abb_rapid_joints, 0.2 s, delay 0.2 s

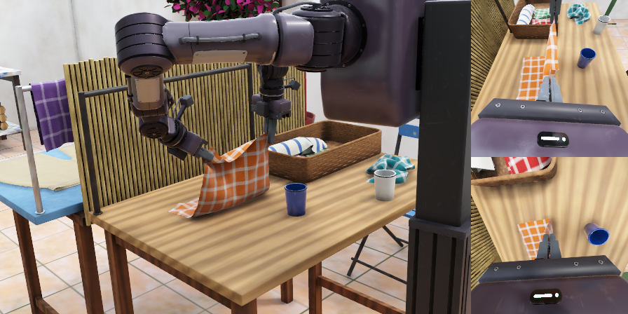R joints 108 32 -118 113 -67 0 86, 444 -124 176, 11 -2 -99, -99 13 -11, 2. L joints 97 55 -124 101 -21 35 -134, 476 105 180, -4 -79 -61, -98 13 -11, 2. Torso joints 795. Camera -448 1068 583, 62 -72 -29, -77 -64 -5
T_ROB_R: MoveAbsJ [107.9,32.2,-118.4,113.2,-66.8,0.4,86.2], vmax, fine, tool0;
T_ROB_R: g_MoveTo 1.8;
T_ROB_L: MoveAbsJ [96.9,55.4,-124.3,100.8,-21.5,35.2,-134.5], vmax, fine, tool0;
T_ROB_L: g_MoveTo 1.8;
Set_torso [794.7];

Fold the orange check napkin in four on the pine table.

T_ROB_R: MoveAbsJ [104.5,32.2,-119.4,115.8,-65.3,-3.2,88.5], vmax, fine, tool0;
T_ROB_R: g_MoveTo 0.1;
T_ROB_L: MoveAbsJ [94.1,57.1,-126.0,103.0,-20.2,33.3,-136.4], vmax, fine, tool0;
T_ROB_L: g_MoveTo 0.0;
